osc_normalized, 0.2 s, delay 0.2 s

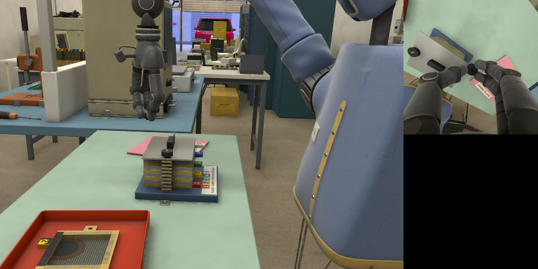R 586 -66 167, 1 0 -100, 51 -86 1, 13, tips 0 -18 175, 15 17 177, -15 18 178. Base. Camera 455 829 379, -1 -96 -29, -100 0 3

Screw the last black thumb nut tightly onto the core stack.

[-0.113, 0.021, -0.075, -0.002, 0.003, 0.420, 0.99, 0.000, 0.000, 0.000, 0.000, 0.000, 0.000, 0.000, 0.000, 0.000, 0.000, 0.000, 0.000]
